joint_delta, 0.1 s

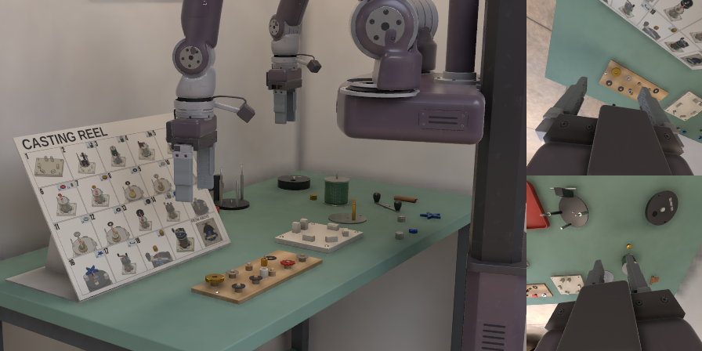R joints 37 32 23 96 -1 30 -24, 371 -430 1064, -2 0 -100, -21 -98 0, 42. L joints 12 31 21 119 0 10 -12, 362 251 1034, 0 0 -100, 0 -100 0, 94. Torso joints 889. Base. Camera -106 1528 1348, 26 -94 -21, -96 -27 1

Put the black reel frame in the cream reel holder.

R434567491434516502581500 L500500500500501500498500 B500500500
